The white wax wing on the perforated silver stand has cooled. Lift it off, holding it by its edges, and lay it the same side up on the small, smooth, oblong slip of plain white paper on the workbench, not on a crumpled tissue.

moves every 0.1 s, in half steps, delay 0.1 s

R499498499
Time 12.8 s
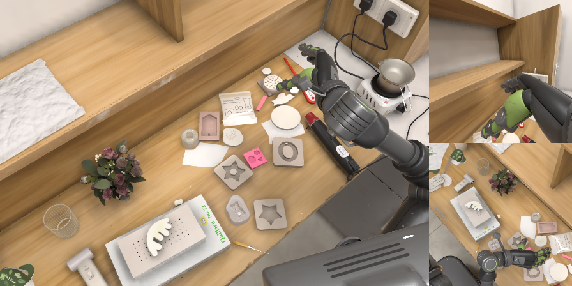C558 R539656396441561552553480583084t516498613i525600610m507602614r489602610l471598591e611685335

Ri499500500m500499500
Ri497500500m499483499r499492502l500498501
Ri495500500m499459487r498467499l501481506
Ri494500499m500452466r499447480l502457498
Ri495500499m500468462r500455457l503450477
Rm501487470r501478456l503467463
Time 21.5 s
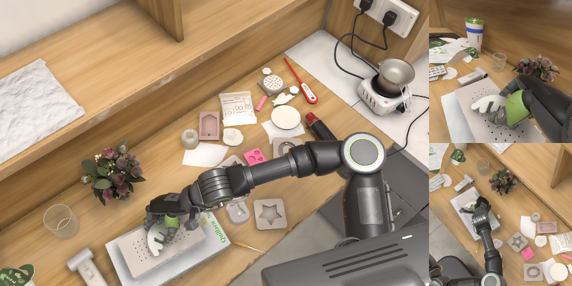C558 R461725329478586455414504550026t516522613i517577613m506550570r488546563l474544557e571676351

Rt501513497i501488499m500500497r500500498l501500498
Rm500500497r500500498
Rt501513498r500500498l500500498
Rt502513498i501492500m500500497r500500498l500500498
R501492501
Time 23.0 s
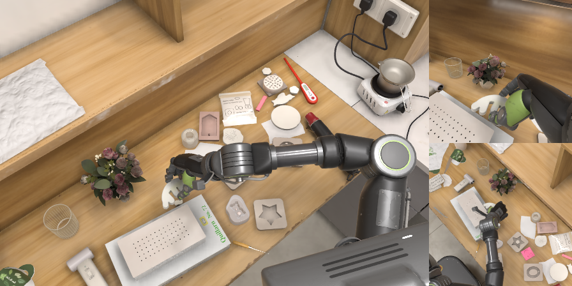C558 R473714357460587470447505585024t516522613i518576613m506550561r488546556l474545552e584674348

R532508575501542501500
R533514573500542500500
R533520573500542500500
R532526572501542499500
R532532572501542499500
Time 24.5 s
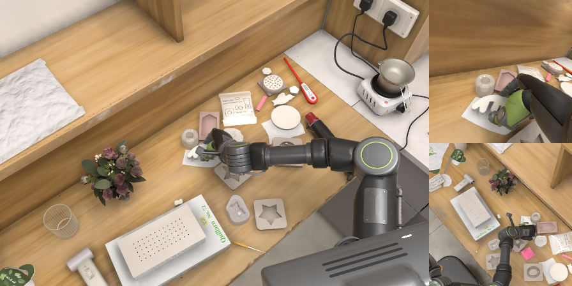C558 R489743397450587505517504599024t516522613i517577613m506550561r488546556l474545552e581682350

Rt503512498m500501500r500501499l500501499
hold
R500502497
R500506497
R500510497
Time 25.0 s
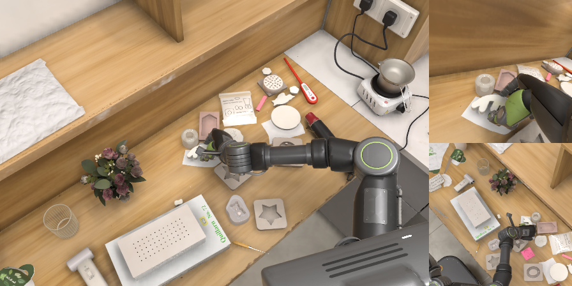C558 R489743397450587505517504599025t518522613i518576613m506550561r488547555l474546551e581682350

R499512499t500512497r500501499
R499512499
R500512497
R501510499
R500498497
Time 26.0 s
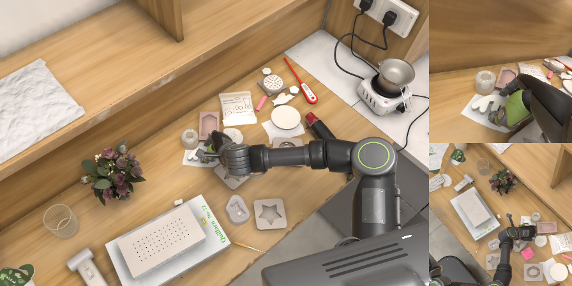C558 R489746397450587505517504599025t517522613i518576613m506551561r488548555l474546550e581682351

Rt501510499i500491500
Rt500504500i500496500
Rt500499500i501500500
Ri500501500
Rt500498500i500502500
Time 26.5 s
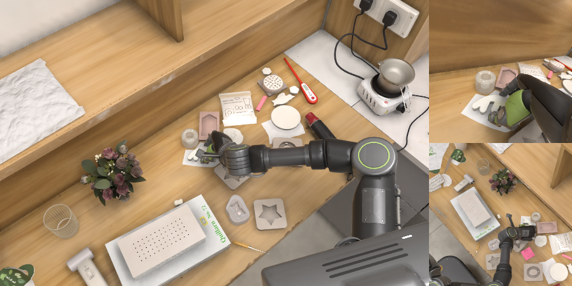C558 R489746397450587505517504599027t516521613i518577613m506551561r488548555l474546550e581682351

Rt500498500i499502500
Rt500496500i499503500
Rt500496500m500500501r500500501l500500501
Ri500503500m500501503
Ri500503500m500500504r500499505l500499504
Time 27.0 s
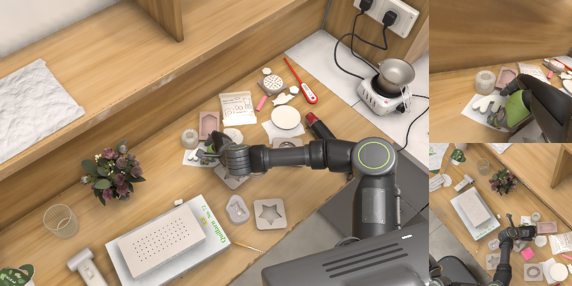C558 R489746397450587505517504599032t516517613i517581613m506551562r488548555l474546551e581682351

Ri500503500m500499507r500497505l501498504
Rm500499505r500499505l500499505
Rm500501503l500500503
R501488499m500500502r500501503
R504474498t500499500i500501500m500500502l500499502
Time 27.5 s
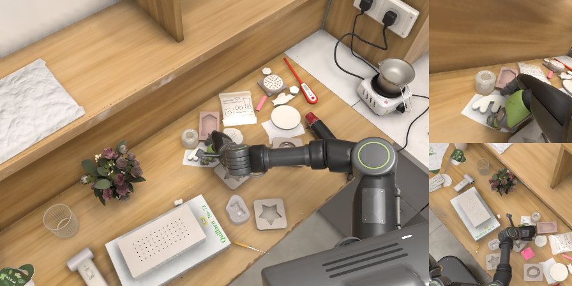C558 R489746397450587505517504599035t516516613i517584613m506550569r488546561l474545556e581682351

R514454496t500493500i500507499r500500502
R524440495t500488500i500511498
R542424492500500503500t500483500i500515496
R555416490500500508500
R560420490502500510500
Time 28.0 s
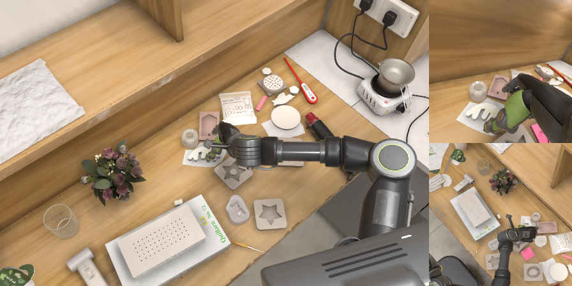C558 R497730396448585505517504598057t516500614i517596610m506550570r488546564l474543558e592680347

R559428491502500510500
R548444492502500507500
R532456494500500506500
R517476496i500503499
hold
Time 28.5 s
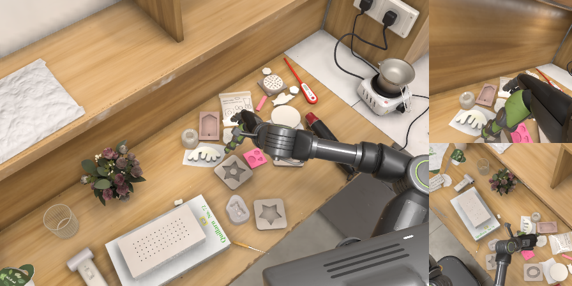C558 R507717395443582506517504599060t516498613i517597610m506550570r488546564l474543558e603684341

hold
hold
hold
hold
hold
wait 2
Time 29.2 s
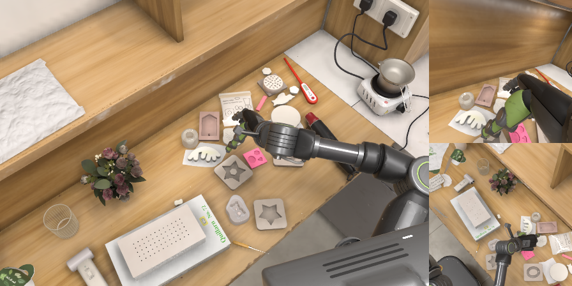C558 R508717395443582506517504599061t516498613i517599609m506550570r488546564l474543558e604685341

hold
hold
hold
hold
hold
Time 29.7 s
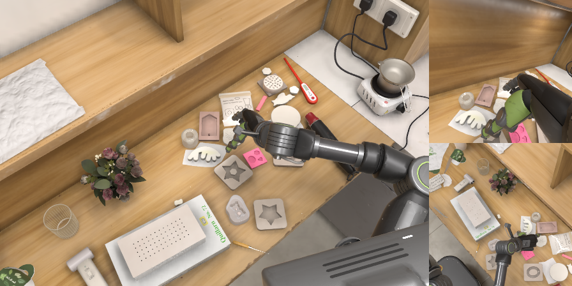C558 R508717395443582506517504599061t516498613i517599609m506550570r488546564l474543558e604685341

hold
hold
hold
hold
hold
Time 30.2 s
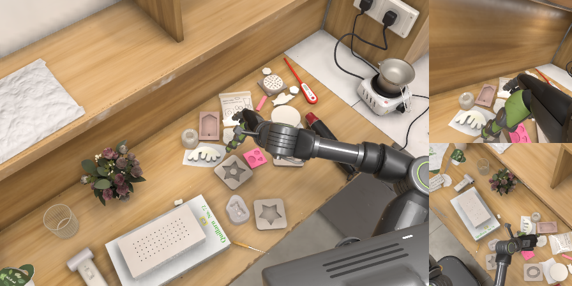C558 R508717395443582506517504599061t516498613i517599609m506550570r488546564l474543558e604685341

done
